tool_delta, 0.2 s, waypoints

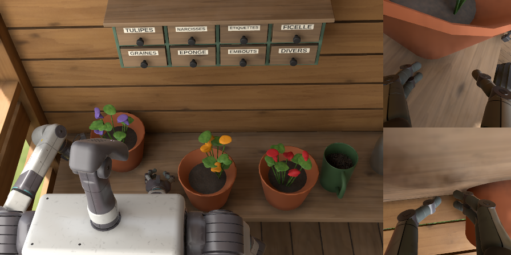R -210 1622 1069, -4 51 86, -100 -7 -1, 22, tips 0 -20 145, 12 19 147, -12 19 147. L -458 1588 1103, 60 80 1, 38 -27 -89, 97, tips 0 58 145, 12 -57 146, -12 -56 146. Camera 2260, -4 78 62, 100 5 0

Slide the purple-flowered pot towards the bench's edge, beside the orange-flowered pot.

R490506516504497497501t500500500i500500500m500500500 L504468494502504519499t500499500i500500500m500501500
